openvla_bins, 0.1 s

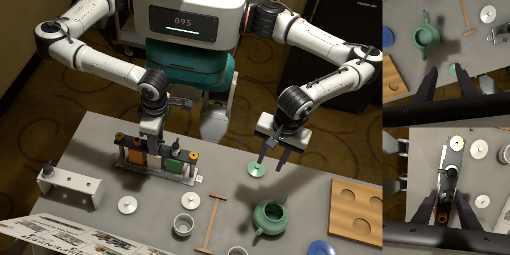R -104 48 1161, -5 59 81, -23 78 -58, 48. L 218 96 1093, -5 59 81, -90 -38 22, 42. Base. Camera 1110, 5 -59 -81

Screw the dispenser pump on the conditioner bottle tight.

129 121 119 128 128 128 96 128 128 128 128 128 128 84 128 128 128
